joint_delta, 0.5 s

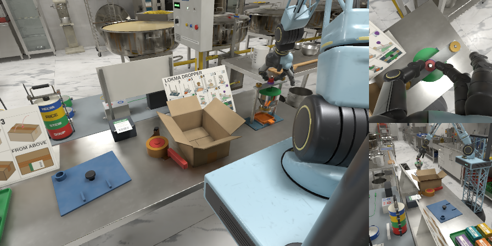R joints 41 26 2 118 -17 6 106, 599 -448 1068, 37 -33 -87, -64 -77 2, 22, tips 0 -25 175, 30 100 174, 0 20 177, -30 99 174. Torso joints 589. Camera -86 406 1470, 74 -37 -56, -46 -89 -3

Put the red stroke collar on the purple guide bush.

R500501500500500500500508t500495500i500502499m500505500r500502499
